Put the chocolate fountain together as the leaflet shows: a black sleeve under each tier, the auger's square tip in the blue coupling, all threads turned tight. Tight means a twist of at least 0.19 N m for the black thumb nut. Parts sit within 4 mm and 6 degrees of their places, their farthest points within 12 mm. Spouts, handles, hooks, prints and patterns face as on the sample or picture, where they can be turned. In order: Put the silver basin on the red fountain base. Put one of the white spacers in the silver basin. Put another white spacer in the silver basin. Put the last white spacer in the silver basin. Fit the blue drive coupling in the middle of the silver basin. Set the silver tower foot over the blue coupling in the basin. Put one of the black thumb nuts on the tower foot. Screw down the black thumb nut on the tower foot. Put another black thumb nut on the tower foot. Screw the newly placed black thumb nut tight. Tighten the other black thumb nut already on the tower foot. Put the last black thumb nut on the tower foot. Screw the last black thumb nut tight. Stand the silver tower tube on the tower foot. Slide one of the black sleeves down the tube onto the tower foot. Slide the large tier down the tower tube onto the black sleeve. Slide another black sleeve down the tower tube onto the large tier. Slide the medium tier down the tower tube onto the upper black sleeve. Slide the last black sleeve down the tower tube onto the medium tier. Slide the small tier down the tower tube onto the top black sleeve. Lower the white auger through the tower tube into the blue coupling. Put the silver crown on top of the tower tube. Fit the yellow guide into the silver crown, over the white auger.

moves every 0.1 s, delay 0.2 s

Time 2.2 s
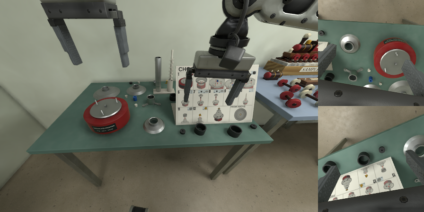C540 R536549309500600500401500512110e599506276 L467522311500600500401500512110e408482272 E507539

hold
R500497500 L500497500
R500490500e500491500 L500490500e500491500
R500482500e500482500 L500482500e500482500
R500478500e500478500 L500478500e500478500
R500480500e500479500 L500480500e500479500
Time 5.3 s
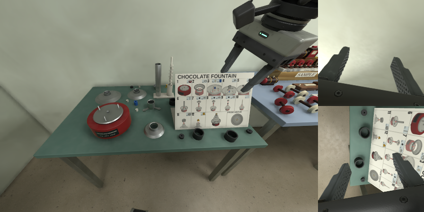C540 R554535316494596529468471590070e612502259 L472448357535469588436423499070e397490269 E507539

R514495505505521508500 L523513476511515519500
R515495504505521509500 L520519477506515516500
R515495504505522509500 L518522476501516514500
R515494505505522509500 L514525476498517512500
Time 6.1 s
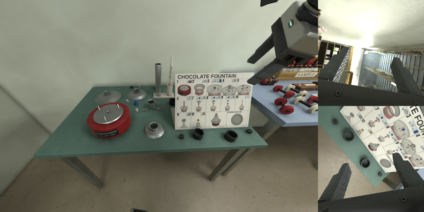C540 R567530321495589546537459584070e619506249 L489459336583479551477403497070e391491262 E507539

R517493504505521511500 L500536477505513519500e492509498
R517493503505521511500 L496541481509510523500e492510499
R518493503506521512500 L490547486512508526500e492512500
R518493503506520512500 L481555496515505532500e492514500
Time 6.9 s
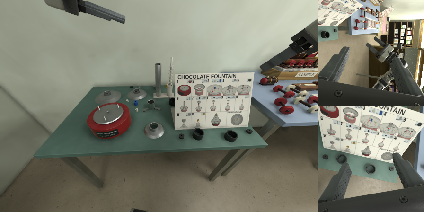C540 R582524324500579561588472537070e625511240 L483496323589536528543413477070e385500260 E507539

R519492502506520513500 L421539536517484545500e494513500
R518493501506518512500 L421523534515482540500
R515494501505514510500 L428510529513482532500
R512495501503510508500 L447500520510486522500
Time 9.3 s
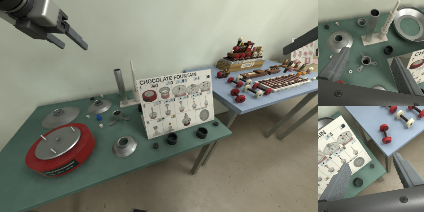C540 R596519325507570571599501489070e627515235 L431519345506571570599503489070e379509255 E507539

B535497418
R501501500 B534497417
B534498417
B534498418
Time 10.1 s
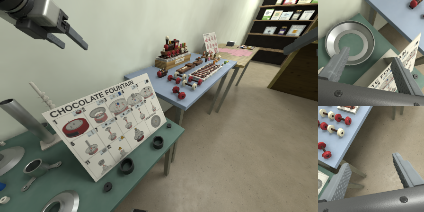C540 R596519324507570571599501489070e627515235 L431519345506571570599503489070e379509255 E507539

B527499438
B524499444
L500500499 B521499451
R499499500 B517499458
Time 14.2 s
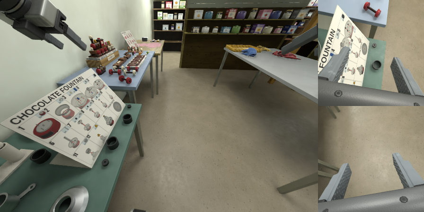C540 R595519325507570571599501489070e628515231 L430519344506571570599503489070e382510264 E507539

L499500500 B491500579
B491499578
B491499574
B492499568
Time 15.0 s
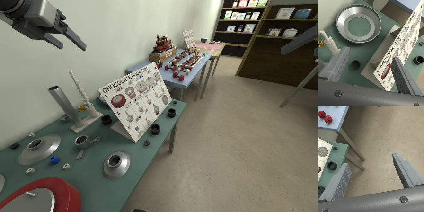C540 R595519325507570571599501489070e628515232 L430519344506571570599503489070e381510263 E507539

R501500499 L501500500 B498500521
B499500510
R501500499 L502501501
hold
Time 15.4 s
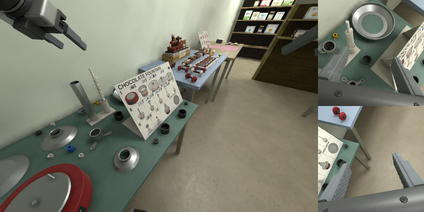C540 R596518325507570571599501489070e628515234 L430519344506571570599503489070e381510261 E507539

hold
hold
E501500
E515503
E542509
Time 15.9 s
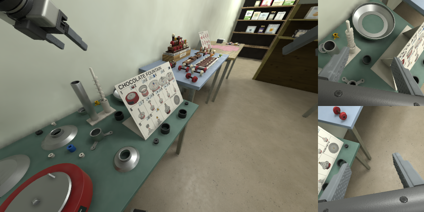C540 R596518325507570571599501489070e627515234 L431519345505571570599503489070e381510260 E507539

E573515
E593519
E592519
E569514
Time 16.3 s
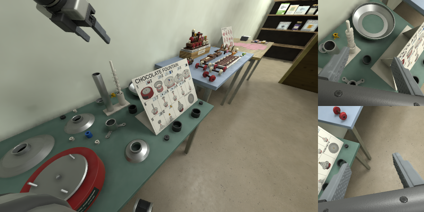C542 R613518305520570568595501470070e627514210 L455518356519571568596503471070e389509283 E518542

hold
hold
hold
hold
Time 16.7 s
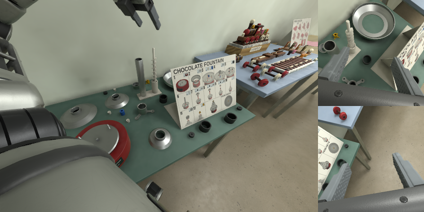C545 R631516271539570560583501445070e617513176 L493517365537571560583503445070e410507312 E534545

hold
hold
L501501501500501501460
L505504505500503504460
L510508511501506508473
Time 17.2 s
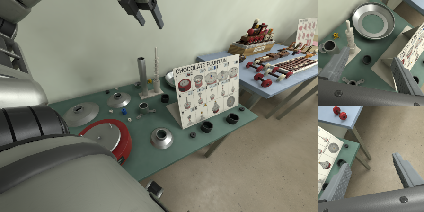C545 R631516270539570559583501444070e617513175 L495517365537571559583503444069e411507313 E535545

L517514519503510514500
L524518526504513519500
L528522531506515522500
L530524534508516523500e543485515
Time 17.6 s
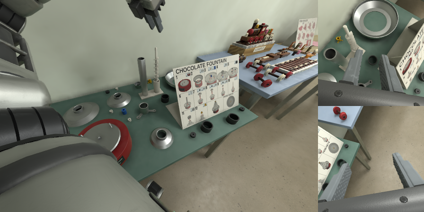C545 R631516270539570559583501444070e617513175 L500521371532575557574517435029e416504316 E535545

L531527537510516522500e544490514
L531530538511516521500e544498514
L528538537509517517500e538508514
L524544536506517513500e531516514
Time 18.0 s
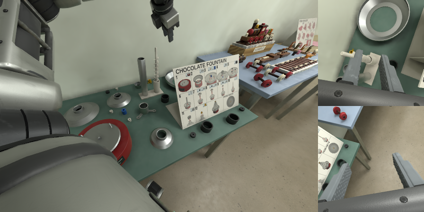C545 R631516270540570559583501444070e617513175 L513532386520577560547546425029e434498323 E535545

L519550533503517510500e526522514
L516553530500518508500e523526513
L514555528498518506500
L513555528498517506500
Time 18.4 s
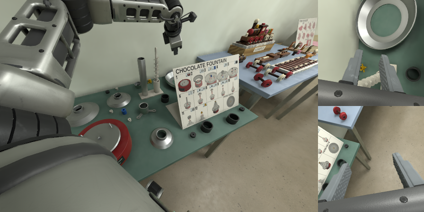C545 R631516270539570559583501444070e617512175 L523552400520577560517558420029e449504329 E535545

L512556527499517507500
L511555523500517507500
L505550514503517506500
L498544503507517505500
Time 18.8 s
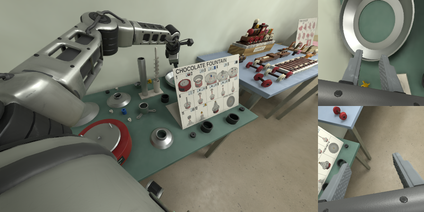C545 R631516270539570559583501444070e617513175 L528576412526581552490556417029e461518333 E535545

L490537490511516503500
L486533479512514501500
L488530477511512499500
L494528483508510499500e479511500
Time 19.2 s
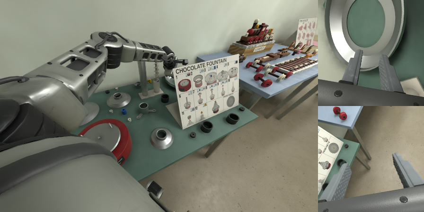C545 R631516270539570559583501444070e617513175 L527594411533577554467563430029e460529334 E535545

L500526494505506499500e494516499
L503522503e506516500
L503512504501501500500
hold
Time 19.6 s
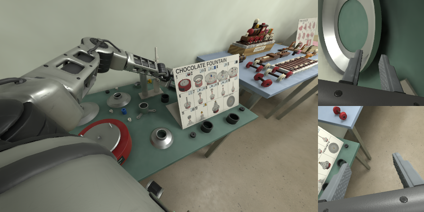C545 R631516270539570559583501444070e617512175 L525605406541571557461571441029e451533334 E535545

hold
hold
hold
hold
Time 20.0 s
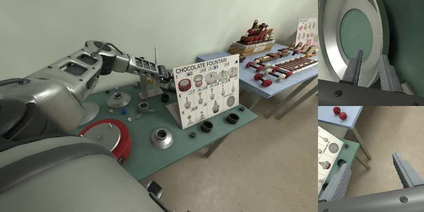C545 R631516270539570559583501444070e617512175 L525607406541571557460571442029e453535334 E535545

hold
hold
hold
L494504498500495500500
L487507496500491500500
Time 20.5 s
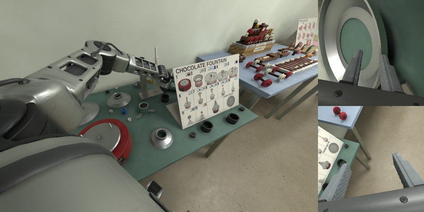C545 R631516270539570559583501444070e617512175 L525607406541571558460571442028e453535334 E535545

L484508496499489500500
L486507498500489500500
L494509503500493500500
L500511508500497500500
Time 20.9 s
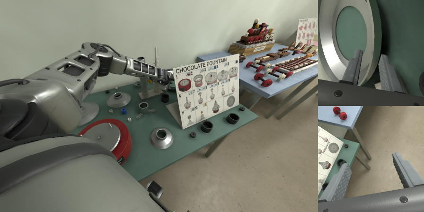C545 R631516270539570559583501444070e617512175 L520609405534571562468570437029e450536334 E535545

L504512511
L505512511
L506512510
L505510509
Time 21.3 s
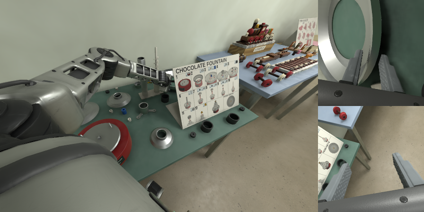C545 R631516270539570559583501444070e617512175 L520614408531571563471571436029e453539334 E535545

L503507506
hold
hold
hold
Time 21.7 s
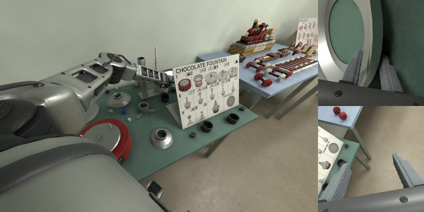C545 R631516270539570559583501444070e617512175 L522618412531571563471571436029e459543334 E535545

L500500500500500500472
hold
L500499500
hold
hold
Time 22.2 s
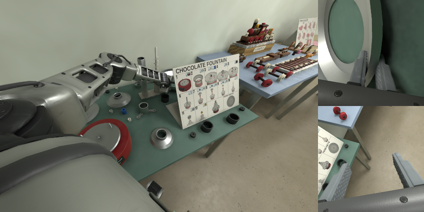C545 R631516270539570559583501444070e617512175 L522618411531571563471570435015e459543334 E535545

hold
L501494501
L501486501
L503477501
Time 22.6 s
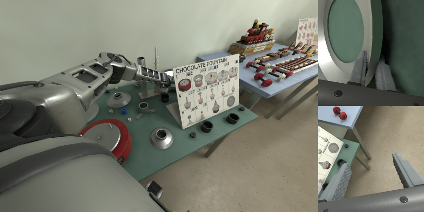C545 R631516270539570559583501444070e617512175 L522618411531572563470570435015e459543334 E535545

L507468501
L510468501
L509474501
L506484501
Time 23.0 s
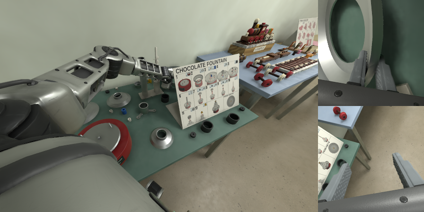C545 R631516270539570559583501444070e617512175 L524608411530572562470569434015e458538334 E535545

hold
L501497501
hold
L500498501503500499500
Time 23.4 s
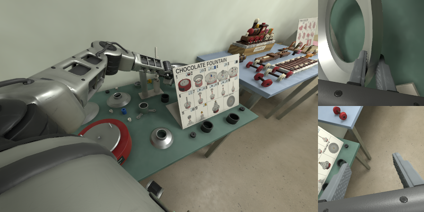C545 R631516270539570559583501444070e617512175 L526603411530572562470569435015e458535334 E535545

hold
hold
hold
hold
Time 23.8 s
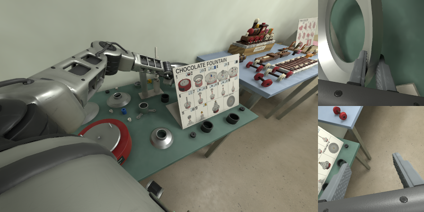C545 R631516270539570559583501444070e617512175 L526603411531571563470570435015e457535334 E535545

hold
L501497502502500498500
hold
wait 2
L507494504502504500500
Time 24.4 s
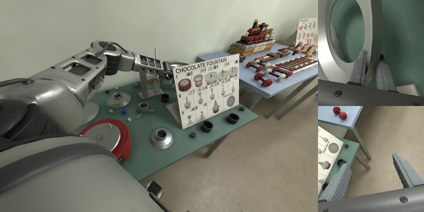C545 R631516270539570559583501444070e617512175 L526603411531571563471571435015e457535334 E535545

L515488508502509500500
L522478511502514499500
L523471514503515499500
L520461515503513499500
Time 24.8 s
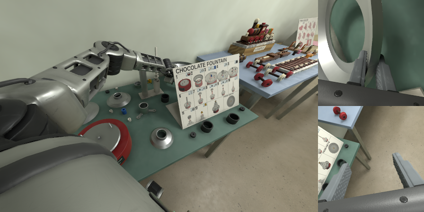C545 R631516270539570559583501444070e617512175 L530600413536571560464570438015e459535334 E535545

L513453514503509499500
L504443510
L497439503503498498500
L492440492502493498500
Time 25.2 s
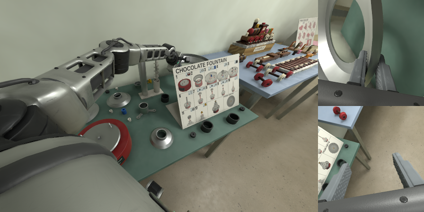C545 R631516270539570559583501444070e617512175 L537583418546571553454570446015e465534334 E535545

L489445477501489499500
L488452465501486499500e470457494
L488457457501484498500e473460491
L487461453501484498500e477465489
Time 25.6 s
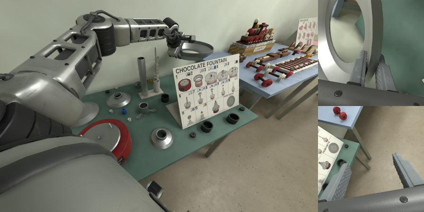C545 R631516270539570559583501444070e617512175 L533559412539571559462571440015e458519333 E535545

L487462452501484499500e484471489
L487462452501483499500e489473488
L487462451502483499500
L484466450502482499500
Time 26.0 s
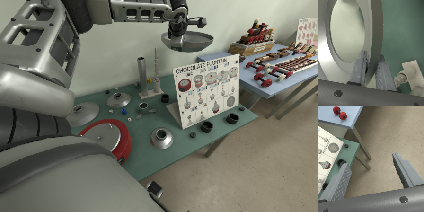C545 R631516270539570559583501444070e617513175 L528543392523571567478571433015e449504329 E535545

L480473448501480500500
L475484447501478500500e500479487
L472494448501477500500e501481488
L470502450501477500500e502485490
